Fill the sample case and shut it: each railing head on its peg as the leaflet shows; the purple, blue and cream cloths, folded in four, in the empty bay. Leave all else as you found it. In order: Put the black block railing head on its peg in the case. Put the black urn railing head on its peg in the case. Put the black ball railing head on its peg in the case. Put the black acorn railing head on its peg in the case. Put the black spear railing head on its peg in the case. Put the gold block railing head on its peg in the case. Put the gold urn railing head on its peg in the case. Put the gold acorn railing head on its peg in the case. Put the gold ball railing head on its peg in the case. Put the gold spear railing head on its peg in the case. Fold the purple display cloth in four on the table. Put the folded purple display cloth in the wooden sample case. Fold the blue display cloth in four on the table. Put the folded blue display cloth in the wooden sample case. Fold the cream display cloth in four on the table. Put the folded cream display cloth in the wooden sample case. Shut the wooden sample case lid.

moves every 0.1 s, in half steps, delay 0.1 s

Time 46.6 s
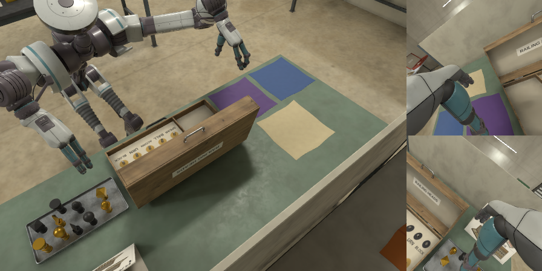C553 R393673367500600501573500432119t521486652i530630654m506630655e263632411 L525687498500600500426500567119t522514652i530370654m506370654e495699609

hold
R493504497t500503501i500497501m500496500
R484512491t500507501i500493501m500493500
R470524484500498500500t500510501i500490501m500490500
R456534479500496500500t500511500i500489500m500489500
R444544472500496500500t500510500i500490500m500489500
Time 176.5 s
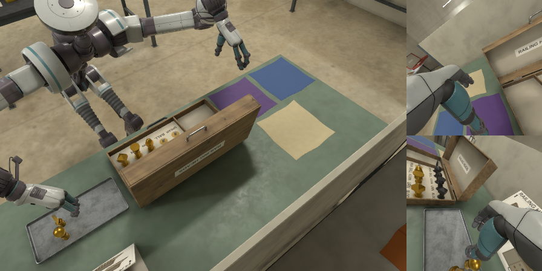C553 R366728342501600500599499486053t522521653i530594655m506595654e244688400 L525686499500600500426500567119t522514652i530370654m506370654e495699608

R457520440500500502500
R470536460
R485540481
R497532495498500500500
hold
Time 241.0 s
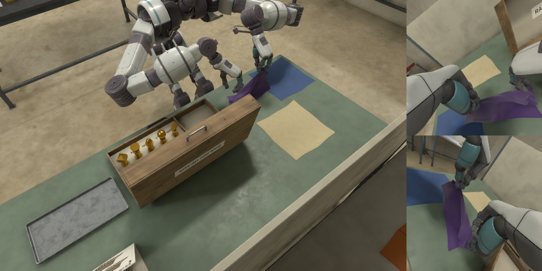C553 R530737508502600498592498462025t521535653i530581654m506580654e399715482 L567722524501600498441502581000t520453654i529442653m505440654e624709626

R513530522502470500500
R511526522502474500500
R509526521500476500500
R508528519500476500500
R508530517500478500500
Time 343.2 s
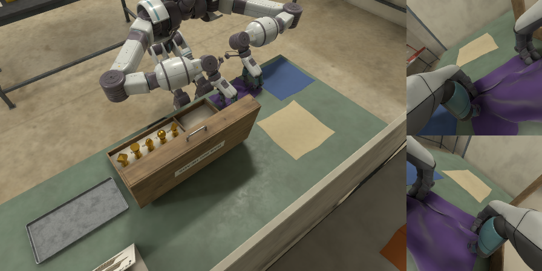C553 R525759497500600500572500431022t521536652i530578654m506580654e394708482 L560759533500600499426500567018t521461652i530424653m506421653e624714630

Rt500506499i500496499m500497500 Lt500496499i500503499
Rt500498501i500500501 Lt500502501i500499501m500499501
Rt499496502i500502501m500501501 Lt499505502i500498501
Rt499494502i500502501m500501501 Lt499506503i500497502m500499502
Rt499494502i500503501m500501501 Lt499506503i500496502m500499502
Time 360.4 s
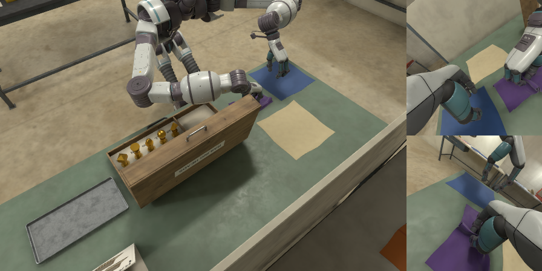C553 R556759500500600500583500555003t522549650i530571652m506572653e424715480 L589734532500600500441500581042t521473653i530411655m505411654e629702653

Rt500499501i499499501m500500501
Rt500497501i500501501
Rt499497501
Rt499497501
Rt499497502i500502501m500500501
Rt500496501
Ri500503501
Rt500497501i500502501
Rt500497501
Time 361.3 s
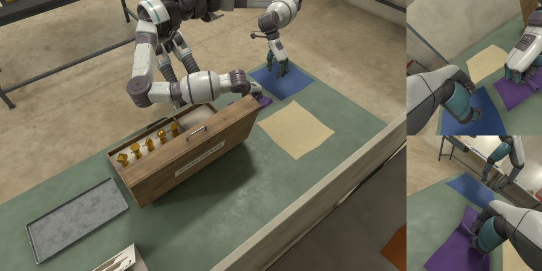C553 R555759500501600500583499555007t522544652i530572653m506572654e423715480 L589734532500600500441500581042t521473653i530411655m505411654e629702653

Rt500499501i500501501m500499500
Rt501507498i500496499m500497499
R500506500t502516495i500490497m500494498
Rt502522492i499486495m501492497
hold
Ri499486495
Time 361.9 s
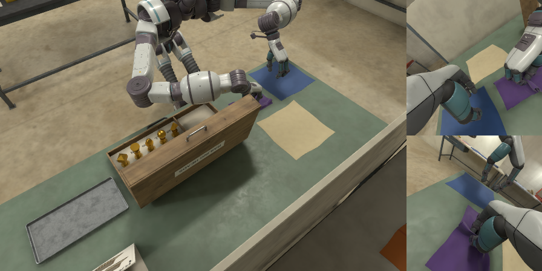C553 R556759500501600500583499555001t522548651i530570654m506569653e423715480 L589734532500600500441500581042t521473653i530411655m505411654e629702653

Rt502519493m500494497
Rm500493497
Rt502520492
Ri500485494
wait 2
R500500498
R500492498m500493497
R500478500
R499466502
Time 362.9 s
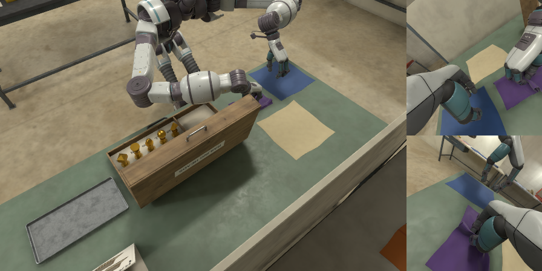C553 R555758500501600500583499555000t522549651i529570654m506568653e423715480 L589734532500600500441500581042t521473653i530411655m505411654e629702653

R499456502
R500450500e503472497
R500450500e505468497
R498452500500498502500
R496450501
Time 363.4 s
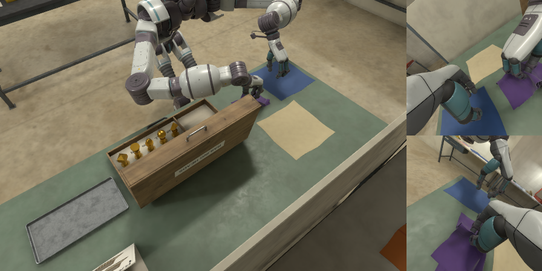C553 R555747500501600500583499556000t522548651i529570654m505567653e424709479 L589734532500600500441500581042t521473653i530411655m505411654e629702653

R494450501
R492452502
R490452502500498500500
R491450504e496472499
R493450504500498500500
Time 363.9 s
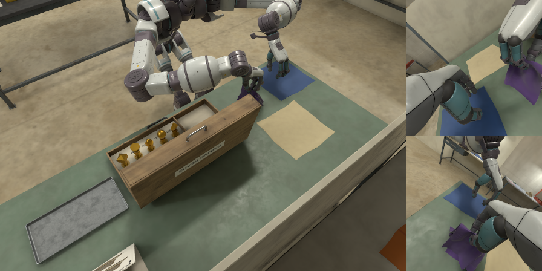C553 R553734500500600500582500557000t522548651i529570654m505567653e424704478 L589734532500600500441500581042t521473653i530411655m505411654e629702653

R493452504
R491454504500498500500
R492458502500498500500
R494466501
R496476501
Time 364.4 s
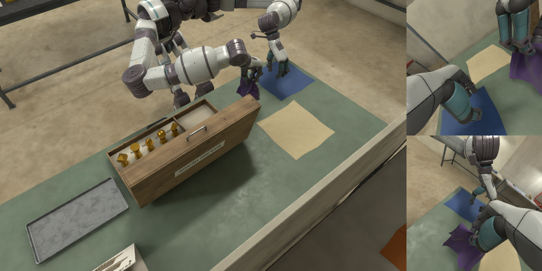C553 R551721501501600500581500558000t522548651i529570654m505567653e424698478 L589734532500600500441500581042t521473653i530411655m505411654e629702653

R496482501e498484500
R498490500500498502500
hold
R500502500500500500500
R500502500
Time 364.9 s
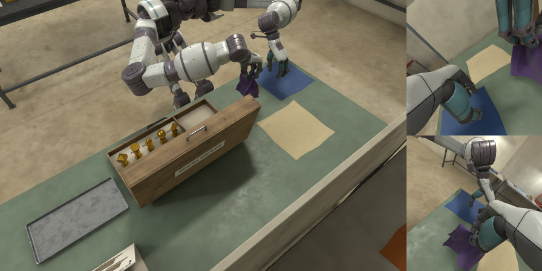C553 R550717502500600500581500559000t522548651i529570654m505567653e424695478 L589734532500600500441500581042t521473653i530411655m505411654e629702653

hold
hold
hold
hold
hold
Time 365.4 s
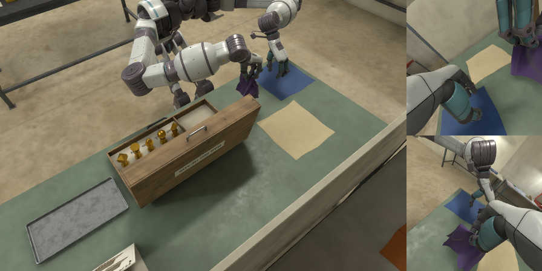C553 R550717502500600500581500559000t522548651i529570654m505567653e424695478 L589734532500600500441500581042t521473653i530411655m505411654e629702653

hold
hold
hold
hold
hold
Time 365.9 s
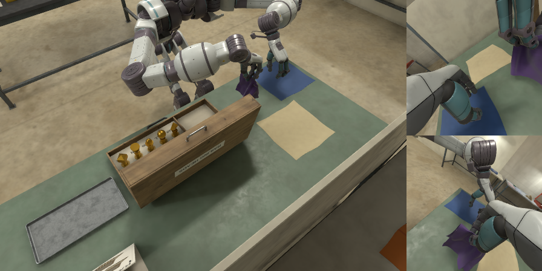C553 R550717502500600500581500559000t522548651i529570654m505567653e424695478 L589734532500600500441500581042t521473653i530411655m505411654e629702653

hold
hold
hold
hold
hold
hold
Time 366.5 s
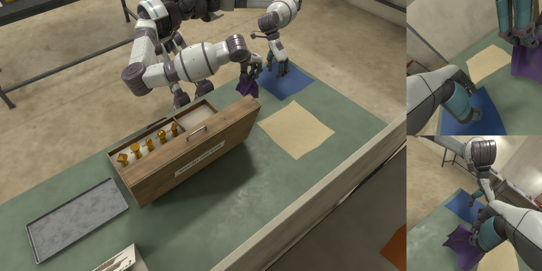C553 R550717502500600500581500559000t522548651i529570654m505567653e424695478 L589734532500600500441500581042t521473653i530411655m505411654e629702653

hold
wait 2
R491498498500504500500
R483498498500510500500
R472496496500518500500
R462494495500524500500
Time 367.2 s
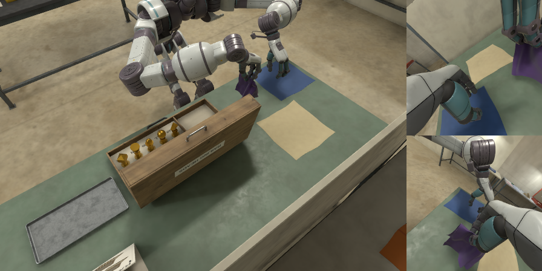C553 R548717501500600500584500554000t522548651i529570654m505567653e422695478 L589734532499600500441500581042t521473653i530411655m505411654e629702653

R453494492500528498500
R449494493500532498500
R447492492502534500500e427484511
R445492492502534500500
R445492492500534500500
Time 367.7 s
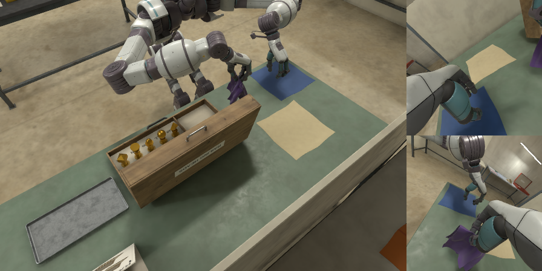C553 R535715499500600500596500528000t522548651i529570654m505568653e405693480 L589734532499600500441500581042t521473653i530411655m505411654e629702653

R447494492500534500500
R447494492500534500500
R447494492500534500500
R446496490500534502500e441488520
R448496487500534502500e445484521
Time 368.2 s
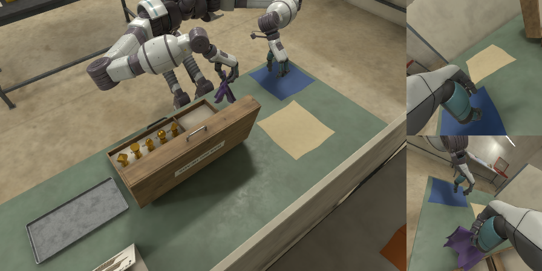C553 R520714497501600500600499496000t521548651i529570654m505568653e387691484 L589734532499600500441500581042t521473653i530411655m505411654e629702653

R450498487500534500500
R450498487500534500500
R450500487500534500500t503520492
R449500485500536500500
R449502483500536502500
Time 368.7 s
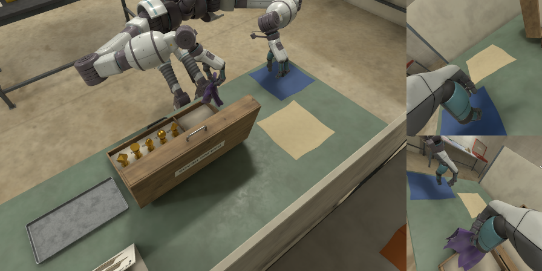C553 R507713493501600500593499464000t520549651i529570654m505568653e372689490 L589734532499600500441500581042t521473653i530411655m505411654e629702653

R451502485500534502500
R453502484500534500500
R451502483498534500500
R451502483498534500500e468494520
R453502484500532500500
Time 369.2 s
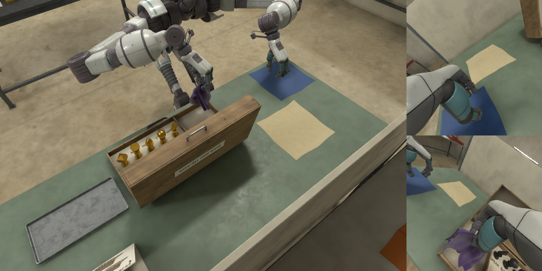C553 R493714488501600500577499436000t520549651i529570654m505568654e362690496 L589734532499600500441500581042t521473653i530411655m505411654e629702653

R458502487500530502500
R464504488500526502500
R473502490500518502500
R482502494500512502500
R491508498
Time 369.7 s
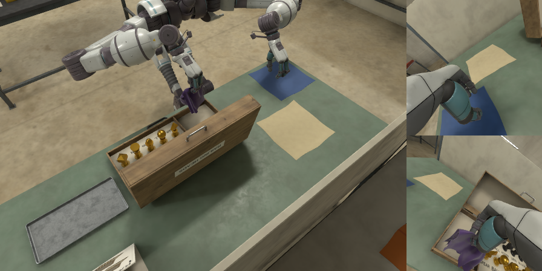C553 R483714485500600500560500420000t520549651i530570654m505568654e355690500 L589734532499600500441500581042t521473653i530411655m505411654e629701653

R498514499
R499522496
R499530494
R498536492
R498542490
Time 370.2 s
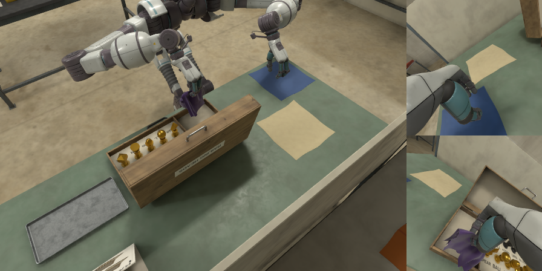C553 R483720484500600500559500419000t520549651i530570654m505568654e354691501 L589734532500600500441500581042t521473653i530411655m505411654e629701653

R501542487
R505542487
R512538481e505502497
R515536478
R517532476
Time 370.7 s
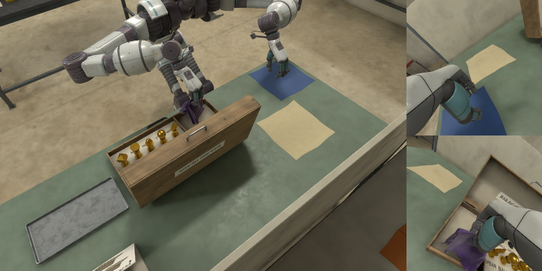C553 R484731480499600500559501419000t520549651i530570654m505568654e353694501 L589734532500600500441500581042t521473653i530411655m505411654e629701653

R517534476
R517532476
R517534476
R519532475
R519532475
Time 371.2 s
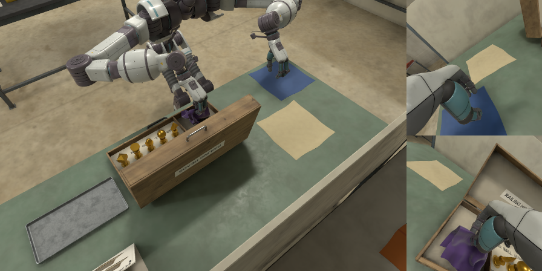C553 R489740473499600501559501419000t520549651i530570654m505568654e357696498 L589734532500600500441500581042t521473653i530411655m505411654e629701653

R516532474
R517534476
R517532476
R515528478
R509518486e505500495
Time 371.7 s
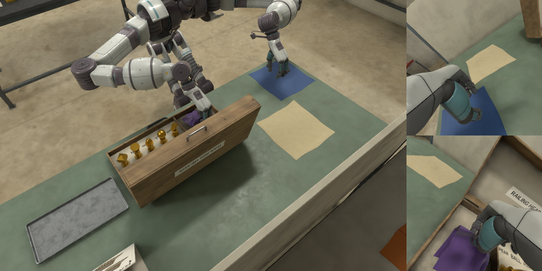C553 R494749466499600501559501419000t520549651i530570654m505568654e362700495 L589734532500600500441500581042t521473653i530411655m505411654e629701653

hold
R500498500
hold
hold
R506510492
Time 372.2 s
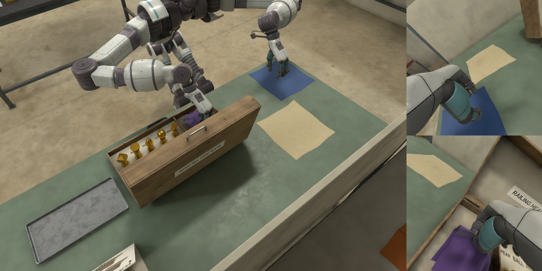C553 R494750465500600500559500419000t520549651i530570654m505568654e363699495 L589734532500600500441500581042t521473653i530411655m505411654e629702653

R513518485
R512518483
R510514483
R507510488
R504508493
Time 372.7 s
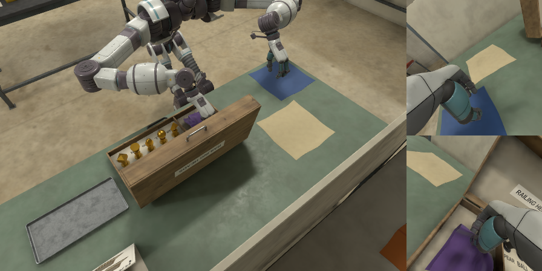C553 R497754461500600500559501419000t520549651i530570654m505568654e365701493 L589734532500600500441500581042t521473653i530411655m505411654e629702653

hold
hold
hold
hold
R501500498
R503500495t504514495i500490496m501497498
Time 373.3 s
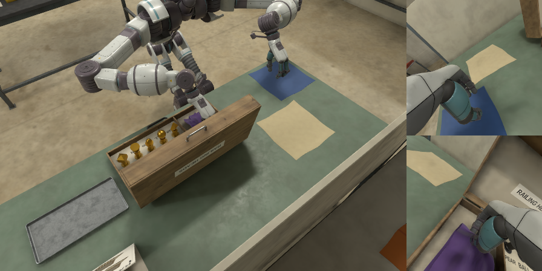C553 R498755461500600500559500419000t520549651i530570654m505568654e366701493 L589734532500600500441500581042t521473653i530411655m505411654e629702653

R505500495t503500500i500501499m500504500
R506500492t502490502i500508501m500510501
R508500490t501488502i500510501m500510501
R509498488t500488502i500509501m500508501
R509498486t500495501i500504500m500503500
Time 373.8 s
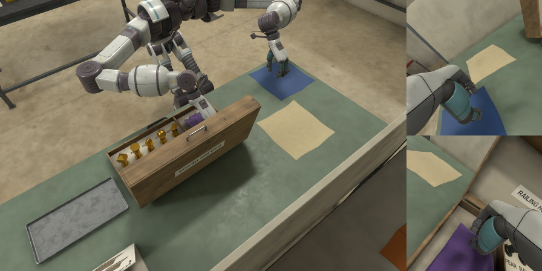C553 R499755459500600500559500419018t521540653i530578655m506578655e368701492 L589734532500600500441500581042t521473653i530411655m505411654e629702653

R507500488i500501500
R508500490i500499500
R506500490
R504500493
R503500495
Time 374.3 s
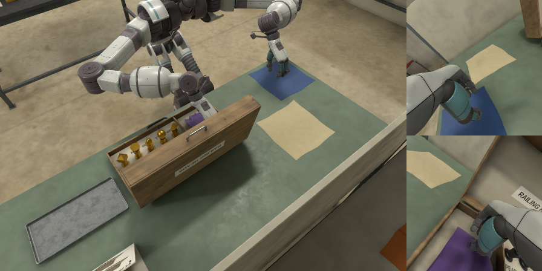C553 R501754456500600500559500419023t521536654i530580655m506579654e370702491 L589734532500600500441500581042t521473653i530411655m505411654e629702653

hold
hold
hold
R500486502t500497500i500503500m500503500
R499468502t500494500i500506500m500507500e498484500
R499448504t500491500i500509500m500509500e498476500
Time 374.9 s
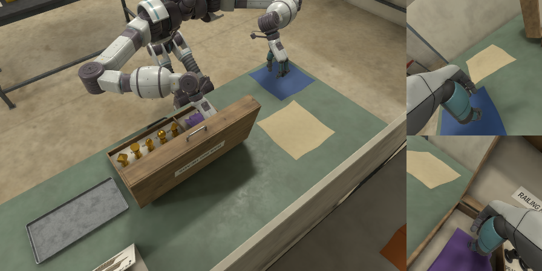C553 R502753455500600500559500419023t521536654i530580655m506580654e370702491 L589734532500600500441500581042t521473653i530411655m505411654e629702653

R502434510m500507500e504474499
R521432528
R540442548 L502500501
R558466565500500500500 L508502506
R568482572e564488473 L515500511
